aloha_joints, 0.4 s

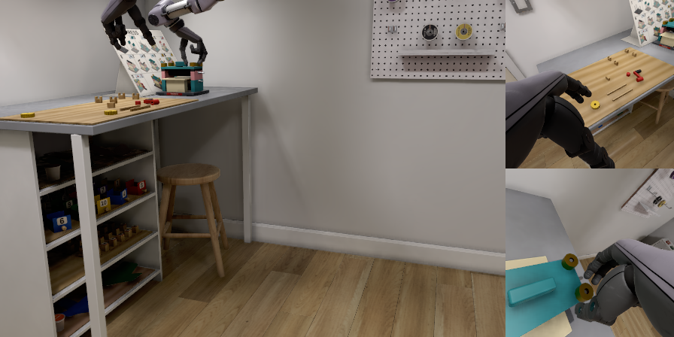R joints 12 17 65 -9 -104 134, 356 -503 938, 1 1 -100, -79 -61 -1, 38, tips 15 20 124, 23 74 125, 5 73 125, -11 40 65, -27 37 59. L joints -55 15 135 38 -46 -7, 160 200 1010, -12 -41 -90, -98 22 3, 96, tips 15 10 124, 26 -104 125, 5 -104 126, -11 -40 66, -27 -38 59. Torso joints 774. Base. Camera -585 1328 998, 34 -91 -24, -94 -35 -1
[-0.954, 0.258, 2.356, 0.669, -0.809, -0.129, 1.00, 0.015, 0.010, 0.124, 0.026, -0.104, 0.125, 0.005, -0.104, 0.126, -0.011, -0.040, 0.066, -0.027, -0.038, 0.059, 0.209, 0.299, 1.129, -0.150, -1.814, 2.347, 0.40, 0.015, 0.020, 0.124, 0.023, 0.074, 0.125, 0.005, 0.073, 0.125, -0.011, 0.040, 0.065, -0.027, 0.037, 0.059, 0.774, 0.000, 0.000, 0.000]

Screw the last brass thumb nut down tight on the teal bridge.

[-0.954, 0.256, 2.356, 0.669, -0.809, -0.131, 1.00, 0.015, 0.011, 0.123, 0.026, -0.105, 0.125, 0.005, -0.103, 0.126, -0.012, -0.040, 0.065, -0.027, -0.038, 0.059, -0.098, 0.315, 1.462, -0.335, -1.395, 1.676, 0.40, 0.015, 0.020, 0.124, 0.023, 0.075, 0.125, 0.005, 0.073, 0.125, -0.011, 0.040, 0.066, -0.027, 0.038, 0.058, 0.774, 0.000, 0.000, 0.000]
